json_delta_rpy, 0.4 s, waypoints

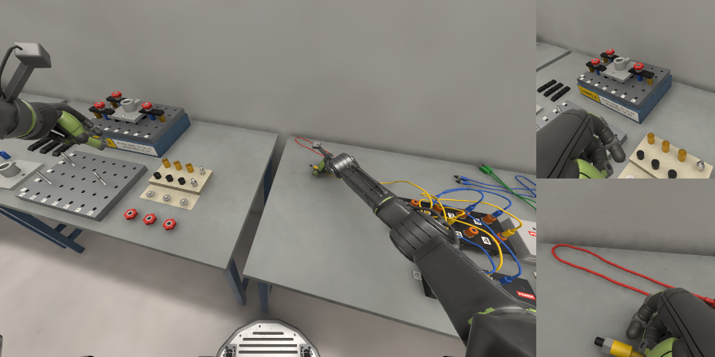R 709 -203 -1, 27 39 -88, 82 -58 -1, 13, tips 17 27 106, 18 67 108, 6 44 74, -10 40 66, -22 39 60. L 468 362 338, 30 -36 -89, -76 -64 0, 11, tips 17 -28 106, 17 -65 108, 6 -43 74, -10 -40 66, -21 -39 59. Base. Head 0 48. Camera 102 1 619, 67 0 -75, 0 -100 0

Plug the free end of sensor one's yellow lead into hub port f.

{"right": {"position": {"x": 0.5, "y": 1.0, "z": -3.0}, "thumb": {"thumb_x": 0.0, "thumb_y": -0.2, "thumb_z": 0.0}, "index": {"index_x": 0.0, "index_y": 0.0, "index_z": -0.1}, "middle": {"middle_x": 0.0, "middle_y": 0.0, "middle_z": 0.1}, "ring": {"ring_x": 0.0, "ring_y": 0.1, "ring_z": -0.1}, "little": {"little_x": 0.1, "little_y": 0.2, "little_z": -0.2}}, "left": {"position": {"x": -0.4, "y": 0.0, "z": 0.2}, "grip": 0.12, "thumb": {"thumb_x": 0.4, "thumb_y": 0.6, "thumb_z": 0.4}, "index": {"index_x": -0.2, "index_y": 0.0, "index_z": -0.3}, "middle": {"middle_x": 0.0, "middle_y": -0.1, "middle_z": 0.2}, "ring": {"ring_x": 0.0, "ring_y": 0.0, "ring_z": 0.2}, "little": {"little_x": 0.3, "little_y": 0.0, "little_z": 0.0}}, "head": {"pan": -0.1, "tilt": -0.1}}
